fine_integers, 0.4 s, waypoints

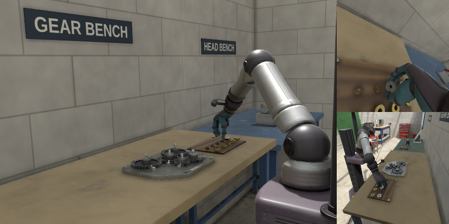R 586 -470 898, 1 0 -100, 88 -47 1, 28, tips 15 25 125, 24 67 125, 7 68 126, -10 40 60, -21 40 55. Base. Camera -191 924 1241, 61 -78 -14, -79 -61 -3
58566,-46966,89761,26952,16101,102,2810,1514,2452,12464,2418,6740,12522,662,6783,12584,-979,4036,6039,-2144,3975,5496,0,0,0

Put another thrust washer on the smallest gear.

56899,-36340,91692,26954,16118,76,1307,1535,3155,12346,2353,6532,12526,641,6260,12452,-979,4136,5839,-2144,4075,5296,6,-48,0
